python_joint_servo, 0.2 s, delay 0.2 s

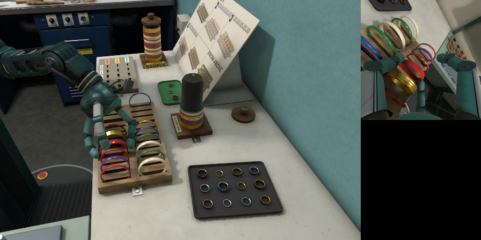R joints 25 -8 114 -1 -53 102, 413 -258 883, 21 -80 -57, -87 -42 27, 80, tips 0 -49 153, 41 24 152, -42 24 152. Torso joints 706. Base. Camera 536 -700 1325, 7 76 -64, 100 -8 1
arm.servo_j([0.433, -0.148, 1.984, -0.011, -0.918, 1.784])
arm.gripper.move(0.080)
arm.move_thumb(0.000, -0.049, 0.153)
arm.move_index(0.041, 0.024, 0.152)
arm.move_middle(-0.042, 0.024, 0.152)
torso.move(0.706)
base.move(0.000, 0.000, 0.000)

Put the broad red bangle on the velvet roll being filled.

arm.gripper.move(0.056)
arm.move_thumb(0.000, -0.041, 0.152)
arm.move_index(0.033, 0.019, 0.151)
arm.move_middle(-0.033, 0.019, 0.151)
